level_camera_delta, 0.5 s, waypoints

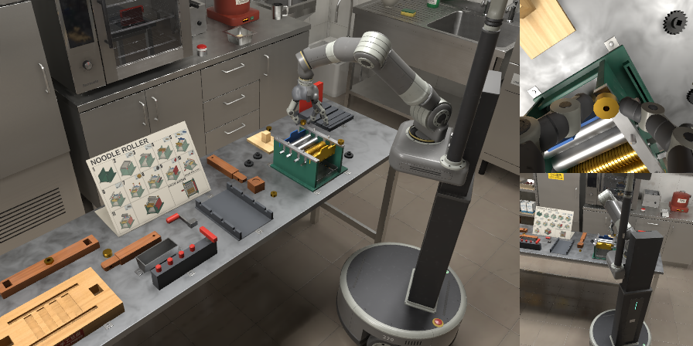R 198 1091 1885, 0 100 0, 99 0 16, 25, tips 0 -26 175, 30 95 176, 0 23 177, -30 95 176. Base. Camera 2115, 0 59 81, 100 -1 0

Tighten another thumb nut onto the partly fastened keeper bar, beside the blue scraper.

R499500499500383500502t500500500i500510495m500500500r500509496 B500500500
